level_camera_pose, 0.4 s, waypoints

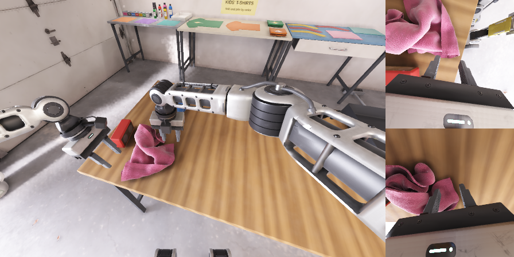R -86 450 355, 0 100 0, 100 0 -7, 45. L -269 420 247, 35 93 -10, -25 -1 -97, 46. Base. Head 0 48. Camera 518, 0 74 67, 100 0 0
R479613339500600500600500493045 L433605312535593490475499403046 B500500500 E500500

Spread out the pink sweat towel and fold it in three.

R477614339500600500600500499045 L433606312536593489472500404045
